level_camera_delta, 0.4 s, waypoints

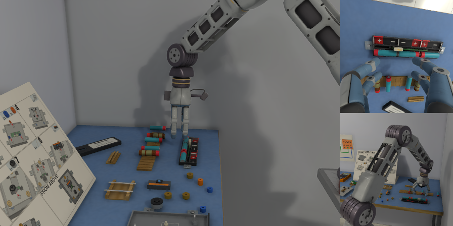R 28 435 1104, -5 99 -11, 1 -11 -99, 70, tips 18 -44 147, 18 43 147, -18 43 147, -18 -43 147. Base. Camera 492, 0 32 95, 100 0 0

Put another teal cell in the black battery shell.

R483494541508459471499t500500500i500500500m500500500r500500500 B500500500
